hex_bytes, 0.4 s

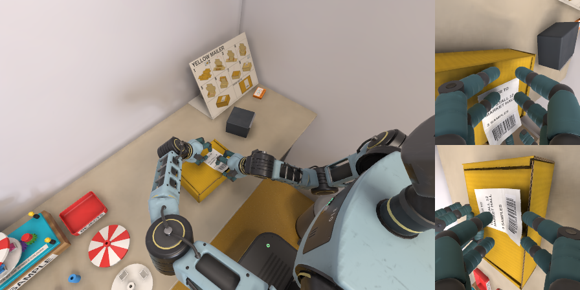R 49 708 425, -45 77 46, 55 64 -54, 35, tips 19 -25 131, 19 26 131, -19 25 131, -19 -25 131. L -35 716 498, 43 74 51, 48 -67 56, 17, tips 19 17 131, 19 -17 131, -19 -17 131, -19 17 131. Base. Camera 1595, 2 80 60, 100 -3 0

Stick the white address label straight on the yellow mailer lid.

82B7D77F880378298BB22800800800800800800800800800800800800800800800800800800B388008008008007FB812800800800800800800800800800
